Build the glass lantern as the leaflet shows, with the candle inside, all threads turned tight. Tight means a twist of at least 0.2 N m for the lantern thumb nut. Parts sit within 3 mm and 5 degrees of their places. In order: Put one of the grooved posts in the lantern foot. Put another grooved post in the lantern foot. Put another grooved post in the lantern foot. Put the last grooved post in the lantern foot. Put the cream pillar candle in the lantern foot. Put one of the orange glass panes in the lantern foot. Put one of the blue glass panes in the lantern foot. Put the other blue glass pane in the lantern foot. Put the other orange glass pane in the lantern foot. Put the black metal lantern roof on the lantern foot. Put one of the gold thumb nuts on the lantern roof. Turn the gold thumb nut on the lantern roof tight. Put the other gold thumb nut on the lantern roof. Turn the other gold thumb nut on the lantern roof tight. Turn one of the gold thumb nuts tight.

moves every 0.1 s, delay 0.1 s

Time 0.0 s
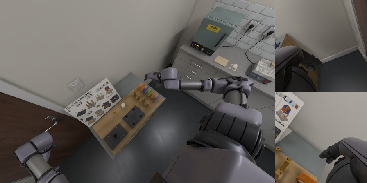C561 R528658355500600500429500570096t515488623i526605624m505606625r484606622l460602603e621597307 L350690235493600504549500587096t515512623i526395624m505394625r484394622l460398603e426629199

hold
L504497499501500501500
L511491498502501502500
L519485495503501503500
L526479493504501504500
L532474492505501505500
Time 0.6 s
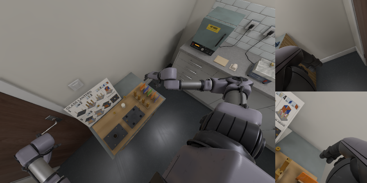C561 R528658355500600500429500570096t515488623i526605624m505606625r484606622l460602603e621597307 L357684233488599508551499586096t515512623i526395624m505394625r484394622l460398603e432637191

L536471491506502506500
L536470492507502506500
L536470492507502506500
L532474492506501505500
L526479494504501504500
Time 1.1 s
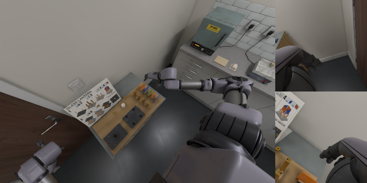C561 R528658355500600500429500570096t515488623i526605624m505606625r484606622l460602603e621597308 L375669229478595521554494584096t515512623i526395624m505394625r484394622l460398603e443645175

L516486496503501503500
L507494499
hold
hold
hold
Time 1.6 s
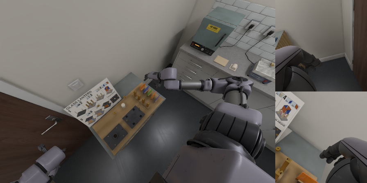C561 R528658355500600500429500570096t515488623i526605624m505606625r484606622l460602603e621597307 L379665228475594524555493583096t515512623i526395624m505394625r484394622l460398603e445646172

B496500505
B487501518
B474503535
B462503551
B454503561
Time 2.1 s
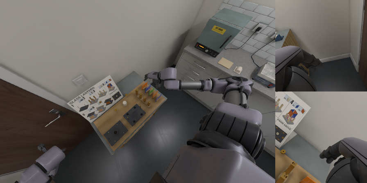C562 R524658350500600500425500566096t515488623i526605624m505606625r484606622l460602603e620597307 L382665214474594522550493586096t515512623i526395624m505394625r484394622l460398603e452646162

B450503567
B449503567
B454503561
B462503551
B474502537
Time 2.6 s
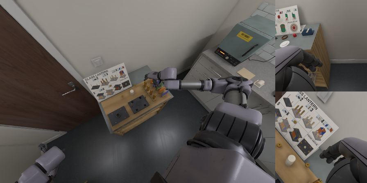C563 R527660347501600500425500566096t515488623i526605624m505606625r484606622l460602603e623599305 L385667212474594522550493586096t515512623i526395624m505394625r484394622l460398603e454647160

B487501520
hold
L499500501
hold
hold
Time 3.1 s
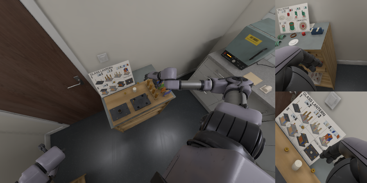C562 R526657356500600500427500568096t515488623i526605624m505606625r484606622l460602603e620597310 L380664226475594523553493585096t515512623i526395624m505394625r484394622l460398603e447645171

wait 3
Rr501490501l500498501
Rr504458494l505476507
Rr505436467l511447495
Rr504447447l512439468
Rr501475456l508460453
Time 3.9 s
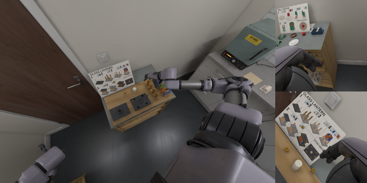C562 R526657356500600500427500568096t515488623i526605624m505606625r488552605l469563607e620597310 L380664225475594523553493585096t515512623i526395624m505394625r484394622l460398603e448645170

Rr500496477l502488464
Rr500499493l499501484
Rr500500495l500501494
R501503506501501499500t500503501i500497501m500496500l500500496
R501508515503503497500t500507501i499493501m500493500
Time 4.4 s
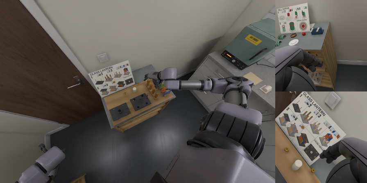C562 R526657356501600500427500568096t515488623i526605624m505606625r489539568l473538561e620600308 L380664225475594523553493585096t515512623i526395624m505394625r484394622l460398603e448645170

R501514524505506495500t500510501i499490501m500490500
R501519533507508493500t500511501i499489500m500489500
R503524541508509491500t500511500i499490500m500489500
R502527546508511489500t500511500i499490500m500489500
R502529549509512488500t500511500i499490500m500489500
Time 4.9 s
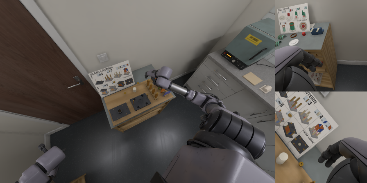C562 R528667373512599509437500577073t515503625i524590626m505591625r489540567l473538560e595634297 L380664225475594523553494585096t515512623i526395624m505394625r484394622l460398603e448645170

R502529550509511487500t500511500i499490500m500489500
R503528547509510488500t500511500i499490500m500489500
R503526543508510489500t500510500i499489500m500489500
R502525532506508491500t500508500i500495500m500495500
R501522517504504495500t500502500i500495500m500496500
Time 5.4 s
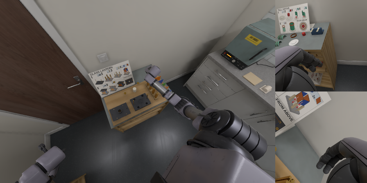C562 R529681398534592517453501588041t515518625i523574626m505574625r489540567l473538560e566641300 L380664225475594523553494585096t515512623i526395624m505394625r484394622l460398603e448645170

R502517507503501497500t500503500m500498500
Rt500503499i500496499m500497499r500500499
R500502501t500501500i500499500m500499500
Rt500501500
hold
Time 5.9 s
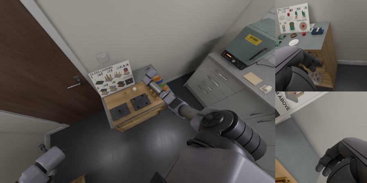C562 R530687401538591519455500589033t515522624i523570625m505571625r489540566l473538560e563641300 L380664225475594523553493585096t515512623i526395624m505394625r484394622l460398603e448645170

R499504498500501500500i500501500
R497510494
R496520492500501500500
R498529495
R499532498
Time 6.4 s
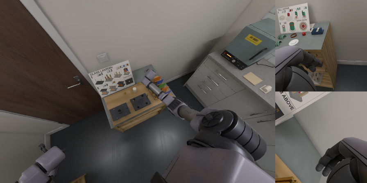C562 R529693398538591518456500590034t515523624i523572626m505571625r489540566l473538560e561642298 L380664225475594523553493585096t515512623i526395624m505394625r484394622l460398603e448645170

R499528500
R500519500
hold
R500501500
hold
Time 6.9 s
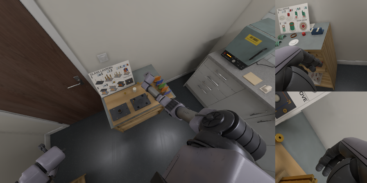C562 R529703398538591519456500590034t515523624i523572626m505571625r489540566l473538560e558642298 L380664225475594523553493585096t515512623i526395624m505394625r484394622l460398603e448645170

hold
hold
hold
R500500501
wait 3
R500507499t500502500i500497500m500498500
R500515499t500505500i499494500m500495500
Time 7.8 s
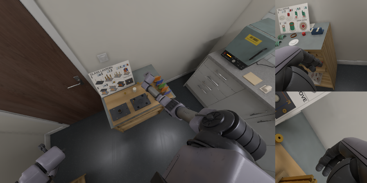C562 R529704399538591519456500590033t515523624i523571626m505571625r489540566l473538560e557642298 L380664225475594523553493585096t515512623i526395624m505394625r484394622l460398603e448645170

R500518499500499500500m500495500
R500515500t500505500i499494500m500495500
R500508500t500504500i499494500m500495500
Rt500504500i499494500m500495500
Rt500504500i499494500m500495500
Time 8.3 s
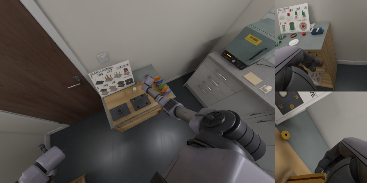C562 R529710398538591519455500589019t515529625i522562626m505563625r489540566l473538560e555642298 L380664225475594523553493585096t515512623i526395624m505394625r484394622l460398603e448645170

Rt500499500i500498500m500495500
Rt500502499i500497499m500499499
Rt501510497i500494498m500497498l500500499
R500499500t502519495i499491497m500495497r500500497l500500497
R500496500t502523492i499489496m500492496
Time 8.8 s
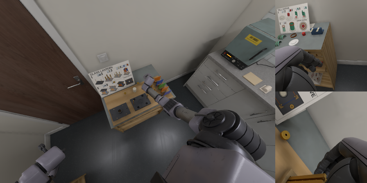C562 R529710398538591519455500589016t515530624i522560626m505561625r489540565l473538558e555642298 L380664225475594523553493585096t515512623i526395624m505394625r484394622l460398603e448645170

R500489500t502521493r500500497
R500481500i499488495m500491496r500500497l500500498
R499469498500497500500l500500498
R498462494500492500500i499488496r500500497l500500498
R494471482500479500500r500501497l500500498
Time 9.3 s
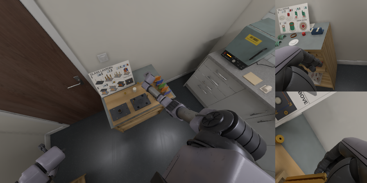C562 R528698397537591521450500587015t515531624i522560625m505561625r489540560l473538555e562643296 L380664225475594523553493585096t515512623i526395624m505394625r484394622l460398603e448645170

R489485470500465500500
R488499464500459501500r500501498l500501498
R487503465500457501500
R488506467500458501500r500501498l500501498
R487507465500456502500
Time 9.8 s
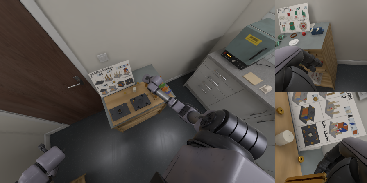C562 R521696381515590541406500534015t515531624i522560626m505561625r488541557l473539552e583643289 L380664225475594523553493585096t515512623i526395624m505394625r484394622l460398603e447645170

R488507465499456502500
R488506467499458501500r500502499l500501499
R489507471499462502500
R490510474499466502500
R494514483499476501500
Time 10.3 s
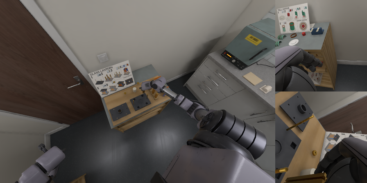C562 R514700364483590540407498464015t515531624i522560626m505561625r488543555l472540551e591638293 L380664225475594523553493585096t515512623i526395624m505394625r484394622l460398603e448645170

R496516492499487501500
R498511497
R500504499499498500500
R500500500
hold
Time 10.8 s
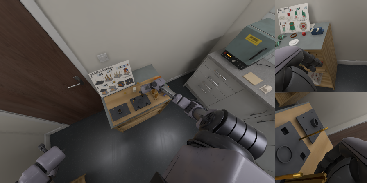C562 R513704362478590537412497452015t515531624i522560626m505561625r488543555l472540551e588639294 L380664225475594523553493585096t515512623i526395624m505394625r484394622l460398603e448645170

hold
R499502499499502498500
R498503499499503497500
R498503499
R500501500
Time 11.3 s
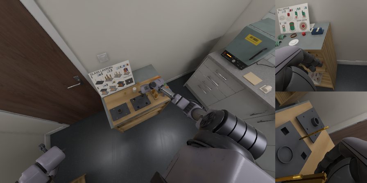C562 R512706361481591536411499455015t515531624i522560626m505561625r488543555l472540551e586640293 L380664225475594523553493585096t515512623i526395624m505394625r484394622l460398603e448645170

hold
hold
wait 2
R501500499
R501502499
R500504500
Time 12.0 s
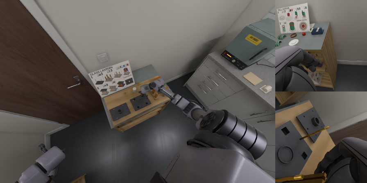C562 R513706361481591536411499455015t515531624i522560626m505561625r488543555l472540551e586640293 L380664225475594523553493585096t515512623i526395624m505394625r484394622l460398603e448645170

R499505500499500500500
R500505500
R500505500
R500504500
R499504500
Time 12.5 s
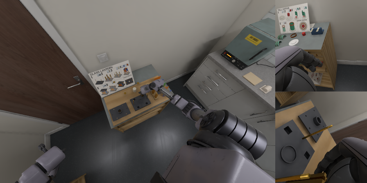C562 R513709361481592535411499455015t515531624i522560626m505561625r488543555l472540551e584641293 L380664225475594523553493585096t515512623i526395624m505394625r484394622l460398603e448645170

R500504500
R500503500
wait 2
Rt502515496i499490497m500494498
Rt501505499i500497499m500498499
Rt500499500i500501500m500501500
hold
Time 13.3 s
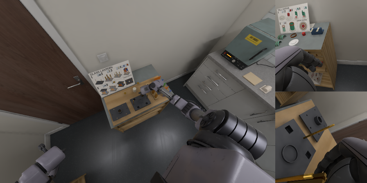C562 R512710361481592535411499455017t515530624i522561626m505561625r488543555l472540551e584641293 L380664225475594523553493585096t515512623i526395624m505394625r484394622l460398603e448645170

Ri500501500m500501500
Rt500499500i500501500m500501500
Rt500497500i500503500m500503500
Rt500493500i501508500m500507500r500499503l500499502
Rt500493500i501509499m500508500r500499505l500498505
Rt500496500r500499505l501498506
Rr500499505l500499505
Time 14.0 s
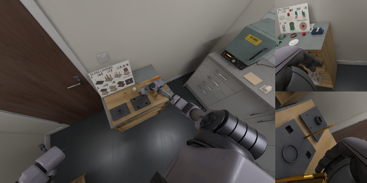C562 R513710361481592535411499455032t515522624i523570625m505570625r488542559l473538554e584641293 L380664225475594523553493585096t515512623i526395624m505394625r484394622l460398603e448645170

Ri500501500r500499505l500500504
Rr500499504
Rr500499503l500500502
R500499500i500499500r500499502
R500491500
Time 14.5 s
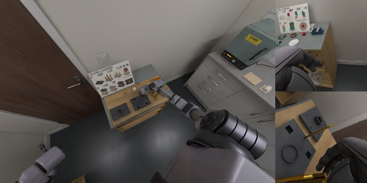C562 R512710361481592535411499455035t515522624i523572625m505571625r489541565l473538559e584641293 L380664225475594523553493585096t515512623i526395624m505394625r484394622l460398603e448645170

R500481500
R501470501
R504465503
R515471514501500500500
R526483526
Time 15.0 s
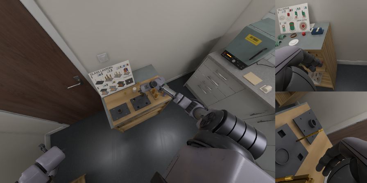C562 R514697362481591536411499455034t515522624i523571625m505571625r489540566l473538560e593636296 L380664225475594523553493585096t515512623i526395624m505394625r484394622l460398603e448645170

R535496534
R537505536501501500500
R535510534
R532512531
R522516522
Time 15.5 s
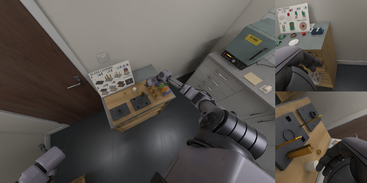C562 R532697380481591537410500456034t515522624i523571625m505571625r489540566l473538560e595627308 L380664225475594523553493585096t515512623i526395624m505394625r484394622l460398603e448645170

R511518511
R504514503
hold
hold
hold
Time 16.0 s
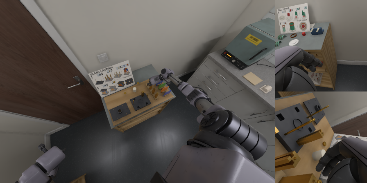C562 R536703384481591537410500456034t515522624i523571625m505571625r489540566l473538560e590628309 L380664225475594523553493585096t515512623i526395624m505394625r484394622l460398603e448645170

R499508499t500502500i500499500m500499500
R499515499t500505500i500496500m500495500
R498518498t500505500
R499515499501499500500t500505500i500496500m500495500
R500509500t500504500i500496500m500495500
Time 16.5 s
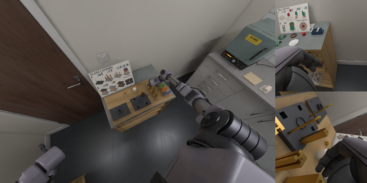C562 R536709384481591537410500456026t515526624i522568625m505567625r489540566l473538560e585630309 L380664225475594523553493585096t515512623i526395624m505394625r484394622l460398603e448645170

R500503500t500504500i500496500m500495500
Rt500504500i500496500m500495500
Rt500504500i500496500m500495500
Rt500499500i500496500m500501500
Ri500495500m500501500
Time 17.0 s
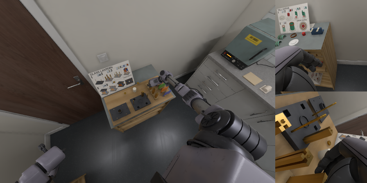C562 R536710384481591538411500455017t515530625i522562625m505562626r489540566l473538560e585630309 L380664225475594523553493585096t515512623i526395624m505394625r484394622l460398603e448645170

R500499500t501506499i500499500m500497499
R500496501t502516496i500496499m500493498r500500498l500500498
R500488501t502523493i499493497m500490496r500500497
R500478501t502522492i499490496m500490495l500500497
R501464500i499489496m500488495r500500497
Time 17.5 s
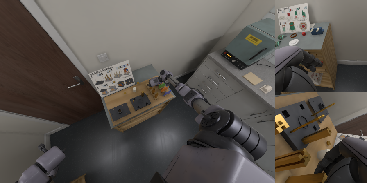C562 R536707384481591538411500455015t515532624i522562626m505561626r489540564l473538558e589629309 L380664225475594523553493585096t515512623i526395624m505394625r484394622l460398603e448645170

R500454499t502520493r500500497l500500498
R496447494l500500498
R490448485r500500497l500500498
R482461470499500501500
R474478458r500501497l500501498
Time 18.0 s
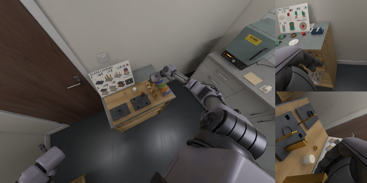C562 R533682379482591538411501455014t515532624i522562625m505561625r489540560l473538555e608615309 L380664225475594523553493585096t515512623i526395624m505394625r484394622l460398603e447645170

R468491449499499501500
R467498448
R468502448499499502500t501520493r500501498l500501498
R469503449
R468504450
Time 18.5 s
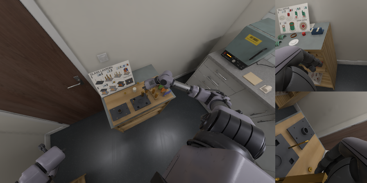C562 R517679352480591537411499454014t515532624i522562625m505561625r488542557l472539552e608626296 L380664225475594523553493585096t515512623i526395624m505394625r484394622l460398603e448645171

R468507450
R471519454500499501500
R477532462
R484541475499499500500
R492544488
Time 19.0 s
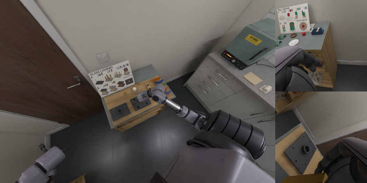C562 R502690329479591536412498453014t515532624i522562625m505561626r488542556l472539551e589647268 L380664225475594523553493585096t515512623i526395624m505394625r484394622l460398603e448645171

R498537498
R500527499
R500514499
hold
hold
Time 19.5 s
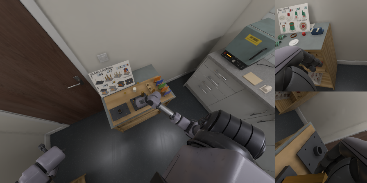C562 R501704327479591536412498453014t515532624i522562625m505561626r488542556l472539551e585649265 L380664225475594523553493585096t515512623i526395624m505394625r484394622l460398603e448645170

hold
R501502501502499501500
R501505501504498501500
R501504501503498501500
hold
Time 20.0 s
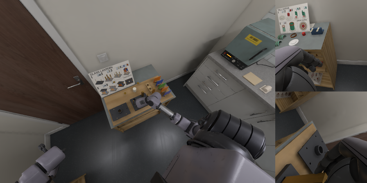C562 R501705328477589538413498451014t515532624i522562625m505561626r488542556l472539551e585649264 L380664225475594523553493585096t515512623i526395624m505394625r484394622l460398603e448645170

hold
hold
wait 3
R499501499500499500500
R499502499
R499504499
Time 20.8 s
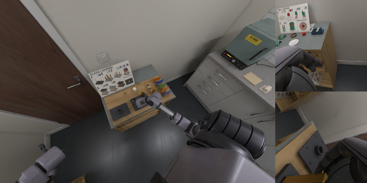C562 R501706328476589538413498450014t515532624i522562625m505561626r488542556l472539551e585649264 L380664225475594523553493585096t515512623i526395624m505394625r484394622l460398603e448645170

R500505500
R500505500
R500504500
R500505500
R500505500
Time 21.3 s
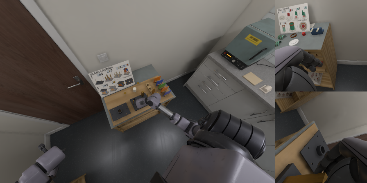C562 R501708327476589538413498450014t515532624i522562625m505561626r488542556l472539551e584649264 L380664225475594523553493585096t515512623i526395624m505394625r484394622l460398603e448645170

R500505500
R500503500
hold
hold
R500501500t501510497i500494498m500494497
Rt501500500i500499500m500499500
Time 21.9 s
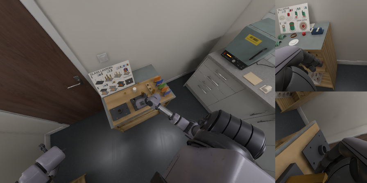C562 R501710328476589538413498450015t514531624i522561625m505561625r488542556l472539551e584649264 L380664225475594523553493585096t515512623i526395624m505394625r484394622l460398603e448645170

Rt500499500i500501500m500501500
hold
Rt500500499i500502500m500501500
Rm500501500
Rt500496500i500505500m500506500
R500500500t500491500i501508500m500510499r500499505l500499504
Rm500508500
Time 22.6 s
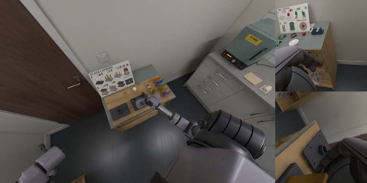C562 R501710328476589538413498450026t515526624i522567625m505567626r488542557l472539552e583649264 L380664225475594523553493585096t515512623i526395624m505394625r484394622l460398603e448645170

Rt500496500m500504500r500499505l500499505
Ri500501500r500499505l500499504
Rr500499505l500499504
hold
Rr500500502
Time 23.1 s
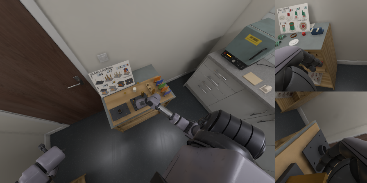C562 R501710327476589538413498450034t515522624i523571625m505572626r489540565l473537559e583649264 L380664225475594523553493585096t515512623i526395624m505394625r484394622l460398603e448645170

R500495500
R500486500
R502475501
R505464503
R515465509
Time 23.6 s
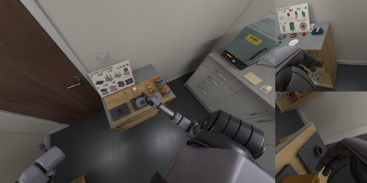C562 R502700328476589538413498450034t515522624i523571625m505572626r489540566l473537559e588648265 L380664225475594523553493585096t515512623i526395624m505394625r484394622l460398603e448645170

R530475517499501499500
R541488525
R544498532499502499500
R542504537
R537506540500502500500
